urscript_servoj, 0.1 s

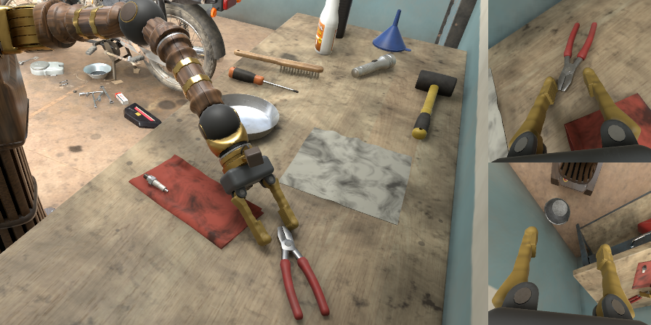R joints 132 12 86 90 130 95 -102, 365 7 179, 0 0 -100, 0 100 0, 100. L joints 119 46 21 54 117 12 21, 696 601 22, 80 26 -54, 31 -95 0, 46. Torso joints 271. Camera 1127 341 543, -72 32 -61, 34 94 8
servoj([2.2978, 0.2101, 1.4989, 1.5755, 2.2654, 1.6529, -1.7732]) # right
rq_move(0) # right
servoj([2.0815, 0.7950, 0.3714, 0.9430, 2.0486, 0.2046, 0.3750]) # left
rq_move(139) # left
set_torso([0.271])

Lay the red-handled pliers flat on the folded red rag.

servoj([2.1372, 0.6884, 0.1706, 1.0071, 2.0268, 0.1325, 0.6004]) # left
